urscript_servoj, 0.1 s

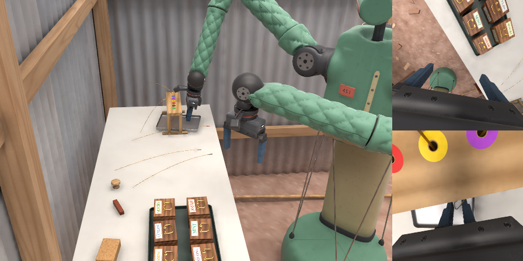R joints 12 126 -65 127 77 -26 71, 330 -737 823, 14 -14 -98, -71 -71 0, 20. L joints 94 15 -80 88 -87 101 -106, 783 -115 1092, 0 0 -100, 0 -100 0, 110. Torso joints 617. Camera 1665 442 1740, -67 -56 -49, -65 76 0
servoj([0.2115, 2.2008, -1.1412, 2.2210, 1.3456, -0.4504, 1.2343]) # right
rq_move(209) # right
servoj([1.6384, 0.2662, -1.3975, 1.5386, -1.5153, 1.7600, -1.8587]) # left
rq_move(0) # left
set_torso([0.617])

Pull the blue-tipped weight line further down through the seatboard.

servoj([0.1903, 2.2047, -1.1359, 2.2003, 1.4627, -0.4415, 1.1256]) # right
rq_move(204) # right
